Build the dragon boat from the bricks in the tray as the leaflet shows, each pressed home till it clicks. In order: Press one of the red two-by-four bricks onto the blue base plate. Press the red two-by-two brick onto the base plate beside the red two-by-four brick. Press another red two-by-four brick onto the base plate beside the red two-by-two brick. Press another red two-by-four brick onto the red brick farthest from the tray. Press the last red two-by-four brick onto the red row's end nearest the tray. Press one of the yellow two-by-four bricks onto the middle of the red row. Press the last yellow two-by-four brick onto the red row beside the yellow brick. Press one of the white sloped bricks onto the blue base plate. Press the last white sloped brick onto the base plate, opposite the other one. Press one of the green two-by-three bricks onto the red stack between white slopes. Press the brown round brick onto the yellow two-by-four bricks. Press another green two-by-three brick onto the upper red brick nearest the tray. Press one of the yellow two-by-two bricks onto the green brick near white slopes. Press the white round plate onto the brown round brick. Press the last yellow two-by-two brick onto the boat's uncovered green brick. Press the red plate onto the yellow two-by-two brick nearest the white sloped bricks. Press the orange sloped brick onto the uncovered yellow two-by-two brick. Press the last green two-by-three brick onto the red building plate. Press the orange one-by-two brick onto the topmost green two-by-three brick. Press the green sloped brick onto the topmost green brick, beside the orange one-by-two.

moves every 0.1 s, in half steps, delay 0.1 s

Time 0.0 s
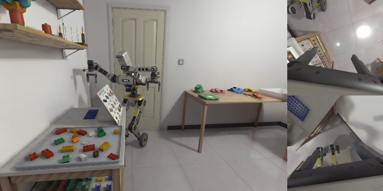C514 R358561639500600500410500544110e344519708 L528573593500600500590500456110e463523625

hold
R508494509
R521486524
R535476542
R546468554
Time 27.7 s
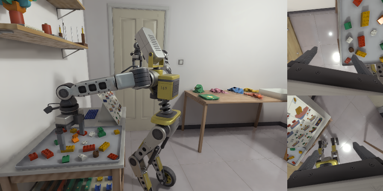C514 R492518599500600500557500582110e561483618 L419582389500600500526500597110e487515397

B500500433
B500500440
B500500450
B500500463
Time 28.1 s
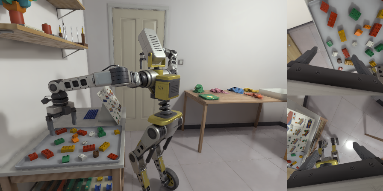C514 R510518605500600500572500570110e581483611 L398582413500600500544500590110e467515407

L500500497 B500500478
R498500499
L502500497
R498500499 L501500498
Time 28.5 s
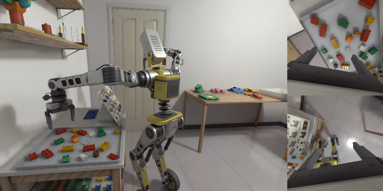C514 R516518606500600500576500565110e585483609 L393582420500600500549500587110e464515410

hold
hold
L500500500 E504501
E521505
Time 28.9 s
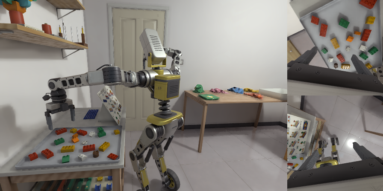C514 R515518606500600500576500566110e585483609 L394582420500600500549500587110e464515410

E550512
E585521
E615528
E635533
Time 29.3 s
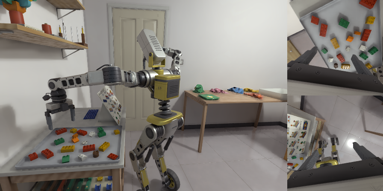C514 R515518606500600500576500566110e585483609 L394582420500600500549500587110e464515410

E642535
E635533
E615528
E584520
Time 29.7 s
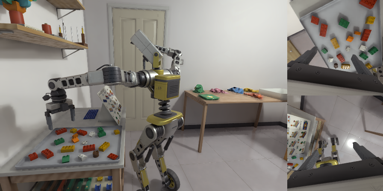C514 R515518606500600500576500566110e585483609 L394582420500600500549500587110e464515410

E549512
hold
hold
hold
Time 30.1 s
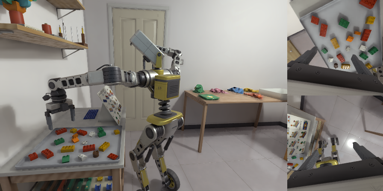C514 R515518606500600500576500566110e585483609 L394582420500600500549500587110e464515410

hold
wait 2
L494510498
L488524493
L477544486
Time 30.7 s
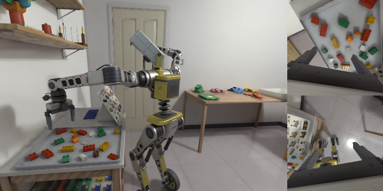C514 R516518606500600500576500566110e585483609 L393584420500600500549500587110e463516410

L465560482
L456570475
L450574470500502500460
L448566470500502500460
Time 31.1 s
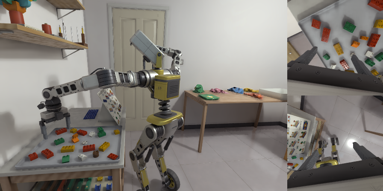C514 R515518606500600500576500566110e585483609 L385597415500600500549500587110e452521413

L450556472500500502460
L461540479500500502477
L475526486
L486516493
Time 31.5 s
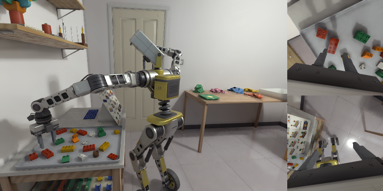C514 R515518606500600500576500566110e585483609 L376608410500600501549499587048e441526419

L496508498
L500504500
hold
hold
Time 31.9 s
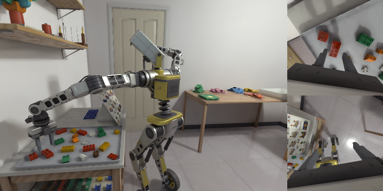C514 R515518606500600500576500566110e585483609 L375610409500600500549500587048e440527419

hold
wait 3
L500518500500504500500
L500536498500506500500e487516507
L498538500500506500500
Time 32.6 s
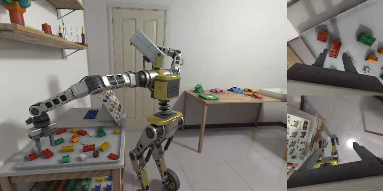C514 R515518606500600500576500565110e585483609 L375614409500600500551500586048e439528420

L498530500500504500500
L500522500
L500514500
L500506500
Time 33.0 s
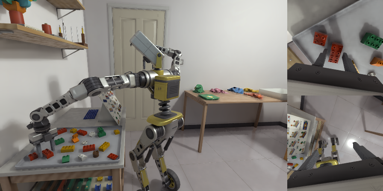C514 R515518606500600500576500566110e585483609 L374619409500600500553500585048e437530422

L500502500
hold
L500500500500502500460
L500500500500502500460
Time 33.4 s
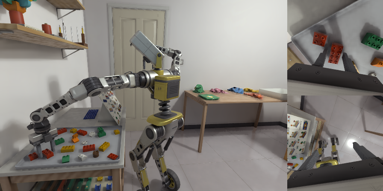C514 R515518606500600500576500566110e585483609 L374619409500600500553500585030e437530422

L500500500500500500469
hold
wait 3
Re500500502 Le506512494
Le511520493
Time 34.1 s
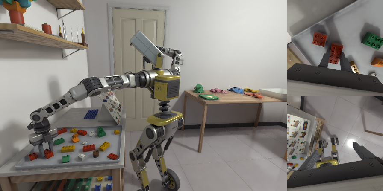C514 R515518606500600500576500566110e585483609 L374619409500600500553500585030e437531421

Le513520493
Le513522493
Le508520495
Le512524495
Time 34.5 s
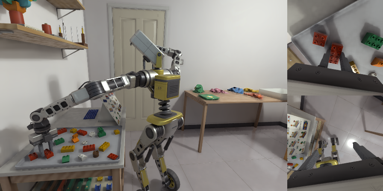C514 R515518606500600500576500566110e585483609 L374619409500600500553500585030e440535420

Le512526495
hold
hold
hold
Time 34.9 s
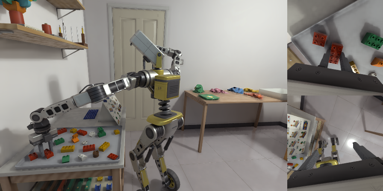C514 R515518606500600500576500566110e585483609 L374619409500600500553500585030e441539419

L500488500
L500476504
L501468518500504500500e515496491
L503466540500508500500e515496489
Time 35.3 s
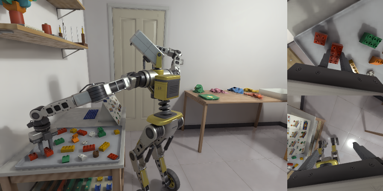C514 R515518606500600500576500566110e585483609 L375615411500600500554500584030e443538418

L503468568500512500500e513494491
L506474591500516500500e506492494
L505480603500520500500e498492500
L507486607500520500500e490494505
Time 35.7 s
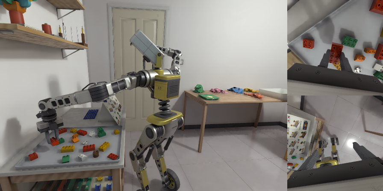C514 R515518606500600500576500565110e585483609 L375609428499600500564501577030e445536417

L507490607500520498500e483496511
L507492607500520498500
L506494609502520500500
L506496609502520500500
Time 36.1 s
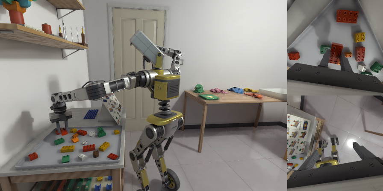C514 R515518606500600500576500566110e585483609 L377607452500600499575500567030e439535420

L507496607500520500500
L507498607500520500500
L507498607502520500500
L507500607502520500500
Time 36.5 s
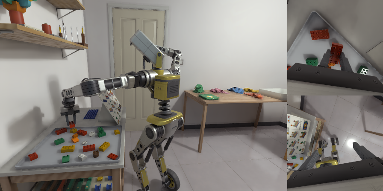C514 R515518606500600500576500566110e585483609 L378607475500600500584500555030e430532428

L507500607500520500500
L505500607500520500500
L505500607500520500500
Re500500500 L507502607500520500500e454484579
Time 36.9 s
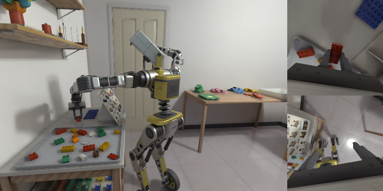C514 R515518606500600500576500566110e585483609 L380607498500600500591500541030e419530442

L507504607502520500500e458482585
L505504607502520500500
L507508607500520500500
L507510607500520500500
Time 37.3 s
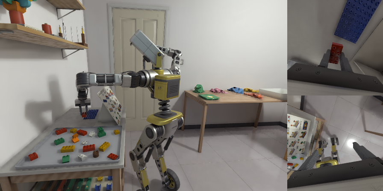C514 R515518606500600500576500566110e585483609 L381608522500600500596500527030e411527462

L505514597502518500500
L504518582502516500500
L504524558500512500500
L502526534
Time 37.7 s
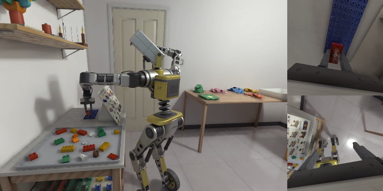C514 R515518606500600500576500566110e585483609 L382613540500600499599500515030e408529479

L499518514502502500500
L500510502
hold
hold
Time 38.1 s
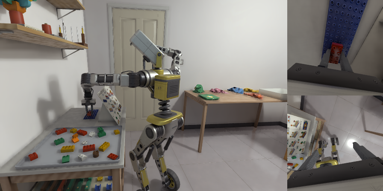C514 R515518606500600500576500566110e585483609 L382615541500600500599500514030e408530481

L500500500
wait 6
L501504510
L503508516500498502500
L501510512
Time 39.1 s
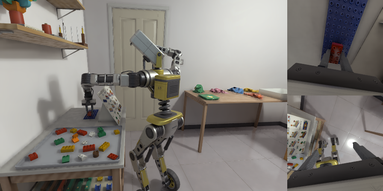C514 R515518606500600500576500566110e585483609 L383616543500600500599500515030e408531482

L500508504
L500508500
L500512500
L500518498
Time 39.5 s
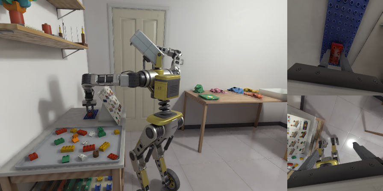C514 R515518606500600500576500566110e585483609 L383618544499600500599501515030e409532483

L502524498498500498500
L502534496
L504540494
L505542492496500498500
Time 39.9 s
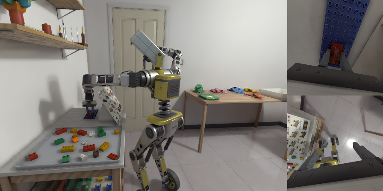C514 R516518606499600500576500566110e585483609 L382619544500600500599500515030e409533485

hold
hold
L502522496
L500504498
L500498498
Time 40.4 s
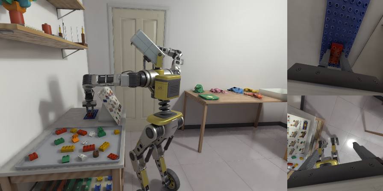C514 R516518606500600500576500565110e585483609 L382619544500600500599500515030e409533484

L502496498
L503496492
L499498484
L498500472
